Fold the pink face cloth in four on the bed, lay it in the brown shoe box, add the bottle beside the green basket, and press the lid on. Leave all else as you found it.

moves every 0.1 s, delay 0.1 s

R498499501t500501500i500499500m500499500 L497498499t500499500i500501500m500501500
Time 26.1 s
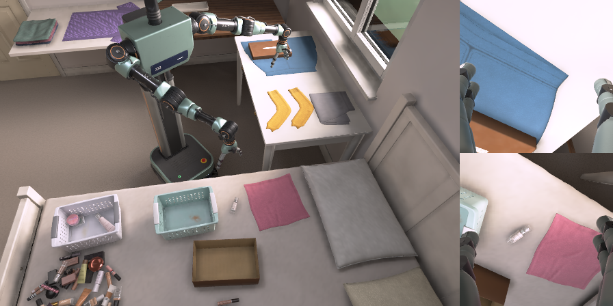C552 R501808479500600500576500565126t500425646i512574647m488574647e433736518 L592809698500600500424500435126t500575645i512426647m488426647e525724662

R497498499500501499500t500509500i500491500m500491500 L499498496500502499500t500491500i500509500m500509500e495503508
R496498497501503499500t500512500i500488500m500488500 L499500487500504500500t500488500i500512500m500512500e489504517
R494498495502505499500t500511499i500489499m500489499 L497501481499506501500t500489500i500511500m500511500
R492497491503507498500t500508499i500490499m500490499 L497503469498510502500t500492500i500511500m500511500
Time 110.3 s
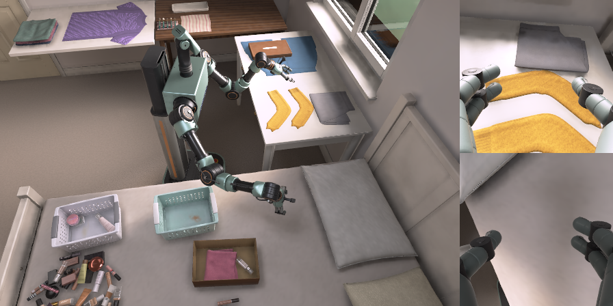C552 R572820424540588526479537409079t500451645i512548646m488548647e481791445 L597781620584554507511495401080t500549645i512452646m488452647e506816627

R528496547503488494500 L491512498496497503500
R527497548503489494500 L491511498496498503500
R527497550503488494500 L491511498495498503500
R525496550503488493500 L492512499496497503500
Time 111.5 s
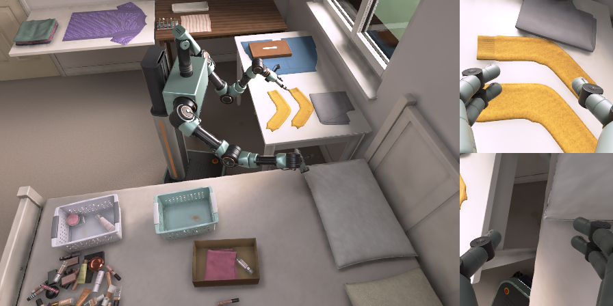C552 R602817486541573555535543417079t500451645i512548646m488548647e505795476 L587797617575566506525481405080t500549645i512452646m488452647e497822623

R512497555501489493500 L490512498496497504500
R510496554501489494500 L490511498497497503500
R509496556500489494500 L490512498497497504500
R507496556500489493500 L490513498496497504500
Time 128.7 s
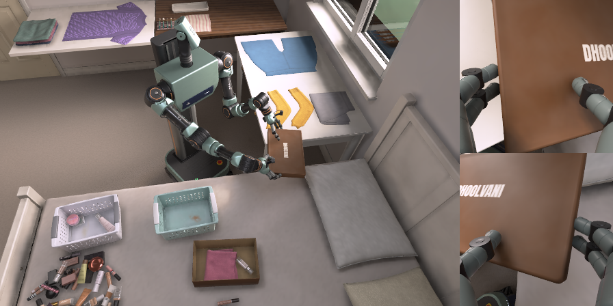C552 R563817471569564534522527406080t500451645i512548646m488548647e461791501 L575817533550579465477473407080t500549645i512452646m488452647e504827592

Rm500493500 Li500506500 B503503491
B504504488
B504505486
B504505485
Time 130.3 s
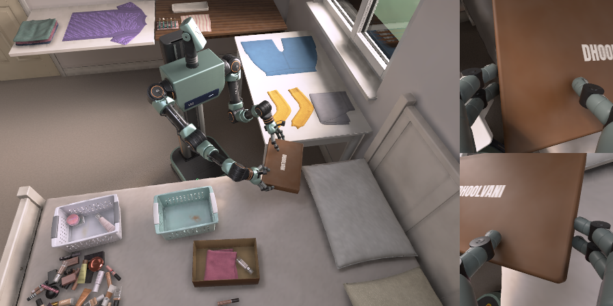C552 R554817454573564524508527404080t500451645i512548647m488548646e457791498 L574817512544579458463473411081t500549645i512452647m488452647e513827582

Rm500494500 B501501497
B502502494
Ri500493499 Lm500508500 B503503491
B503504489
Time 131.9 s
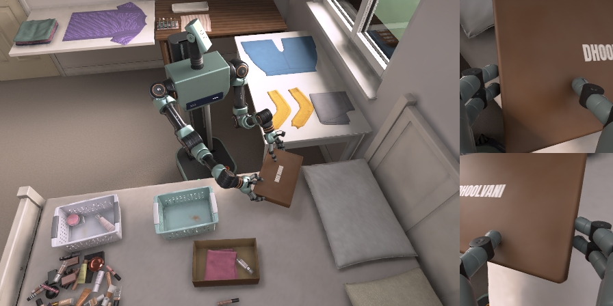C552 R542817438576564514494527404080t500451645i512549647m488549647e452791495 L570817493538579452451473417080t500549645i512452647m488452646e519827570

Lm500507500 B502502494
hold
Ri500493500 B500500498
Rm500494500 B501501497
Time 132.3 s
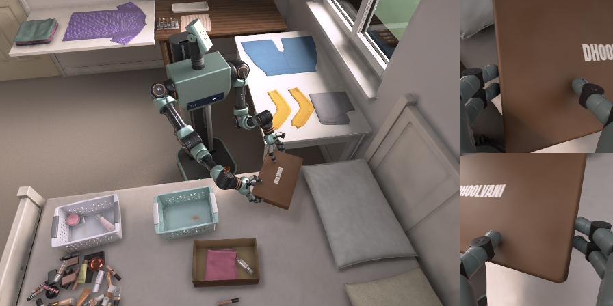C552 R541817436576564513493527404080t500451645i512549647m488548647e452791494 L569817491537579452450473418080t500549645i512452647m488452646e520827569

B502502494
Ri500493500 B503503491
Rm500494500 B503504489
B504505487
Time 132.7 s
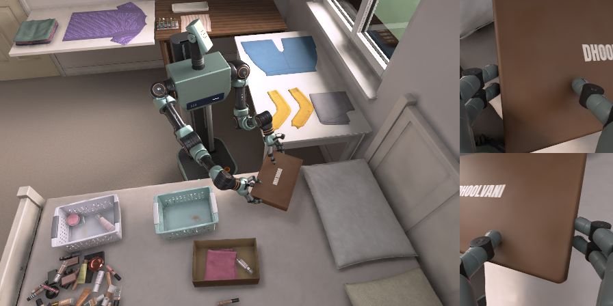C552 R539817434576564511491527404080t500451645i512548647m488548647e451791494 L568817489536579451448473419080t500549645i512452647m488452646e520827568

B505505485
Ri500493500m500494500 B505505483
B505505482
B505506482
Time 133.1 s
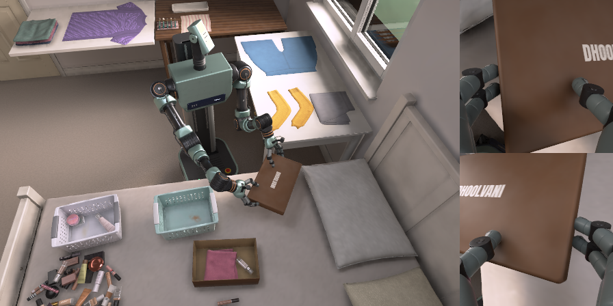C552 R534817430576564508487527405080t500451645i512548647m488548647e450791494 L567817483534579450445473421080t500549645i512452647m488452646e522827564

B506506483
Rm500494500 B506506483
Li500506499 B505505484
B504505485
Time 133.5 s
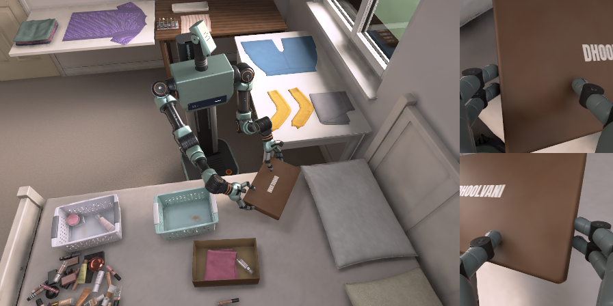C552 R529817425577564504482527405080t500451645i512548647m488548647e448791493 L564817476532579448441473424080t500549645i512452647m488452646e524827560

B504504487
Li500506500 B503503489
B502502492
hold
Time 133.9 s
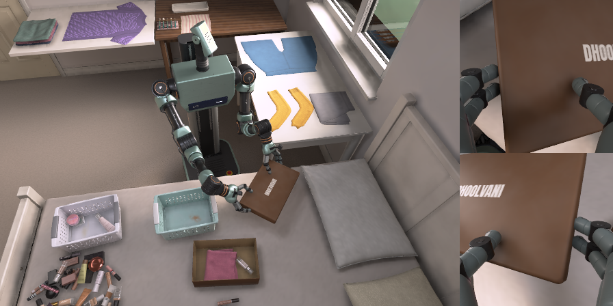C552 R526817422577564501479527406080t500451645i512548647m488548647e446791492 L562817472530579447439473426080t500549645i512452646m488452646e525827556

B501501498
Li500506501 B501501498
Lm500506501 B501502496
B502502494
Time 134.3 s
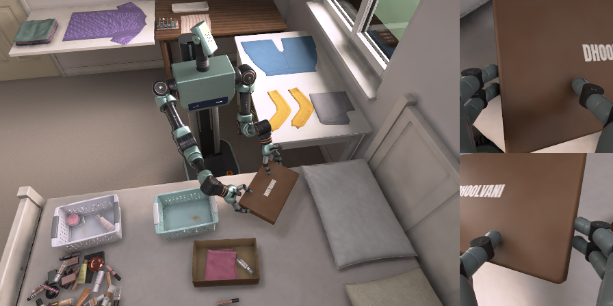C552 R525817421577564501478527406080t500451645i512548647m488548647e446791492 L562817471529579447438473426080t500549645i512452646m488452646e525827555

B503503491
Lm500507500 B504504488
B504505486
Li500507500 B505505485
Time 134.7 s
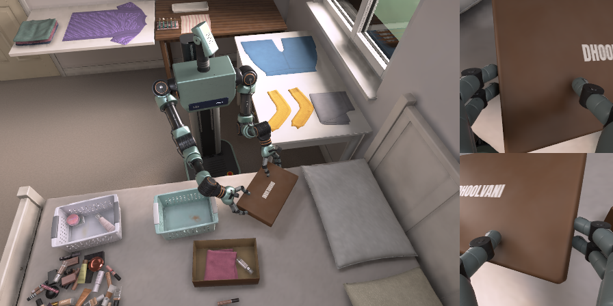C552 R522817419577564498476527407079t500451645i512548647m488548647e445791492 L560817467528579446436473428081t500549645i512451647m488451647e525827553

B505505483
Lm500508500 B505505483
Li500507500 B505506482
B505506482
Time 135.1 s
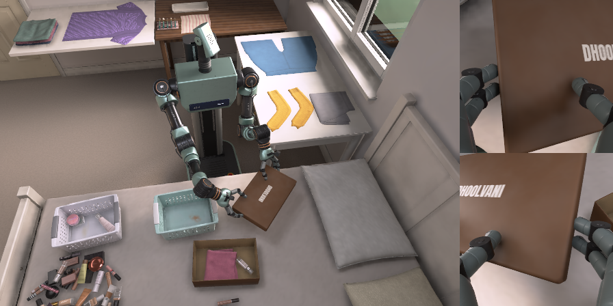C552 R516817415577564495471527408079t500451645i512548647m488548647e443791492 L557817461525579445433473431080t500549645i512452647m488452647e526827549

B505505483
Li500507500 B505505485
B505505486
B504504488
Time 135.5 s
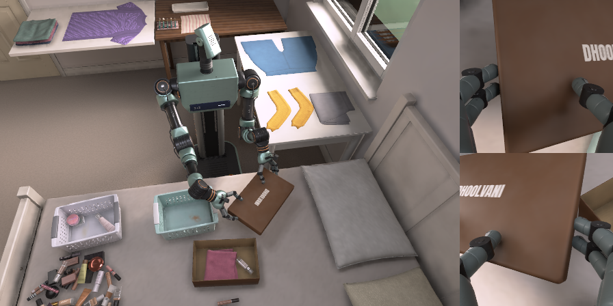C552 R511817411576564491467527410079t500451645i512548647m488548647e442791491 L554817456523579443429473434080t500549645i512452647m488452647e527827545

Ri500494500 B503503490
B502502493
B501501495
hold
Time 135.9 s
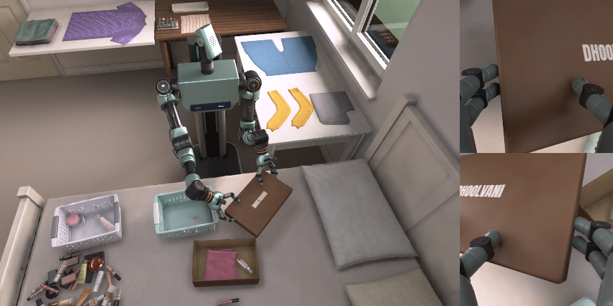C552 R508817409576564489465527410080t500451645i512548647m488548647e440791491 L552817453521579443428473436080t500549645i512452647m488452647e528827542

Rm500495500 B501501498
B501502496
B502503493
Li500507500 B503503490
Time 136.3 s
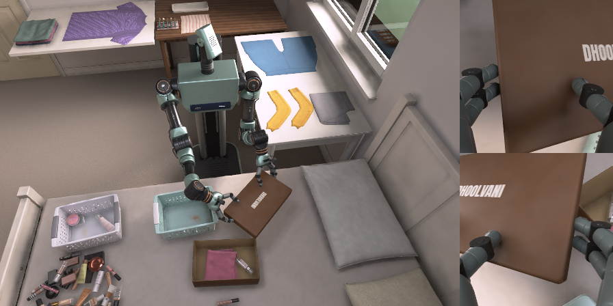C552 R506817408576564488464527411080t500451645i512548647m488548646e440791491 L551817452521579443427473437080t500549645i512452647m488452647e528827541

B504504488
B504504486
B505505484
B505505483
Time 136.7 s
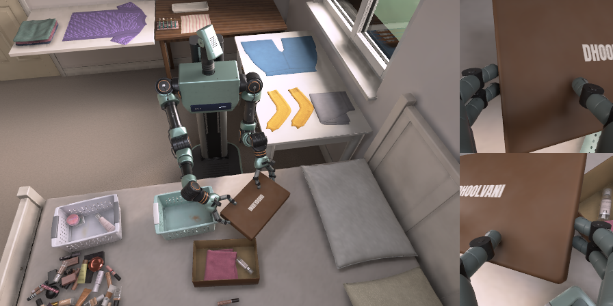C552 R502817406576564486461527412080t500451645i512548646m488548646e439791491 L548817448519579442425473440080t500549645i512452647m488452647e528827538

B506506483
Lm500507499 B505506482
B505506483
B505505483
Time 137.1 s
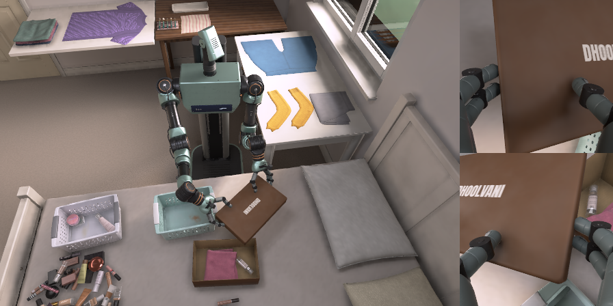C552 R496817402575564482456527414080t500451645i512548646m488548646e437791491 L544817442516579441422473443080t500549645i512452647m488452646e528827533

Rm500494501 Lm500507500 B505505485
B504504486
B503504489
B503503491
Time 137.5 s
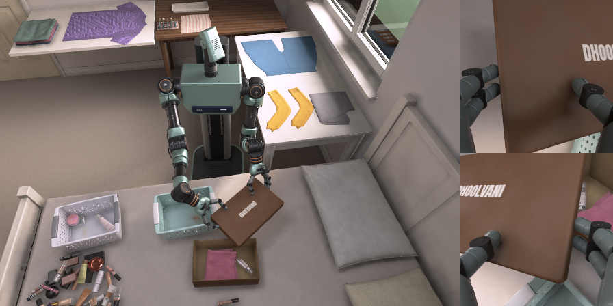C552 R490817400574564479453527416080t500451645i512548646m488548647e435791491 L540817437513579440420473447080t500549645i512452647m488452646e528827529

Ri500493500m500494500 Lm500507501 B502502494
B501501496
B501501497
B501501496
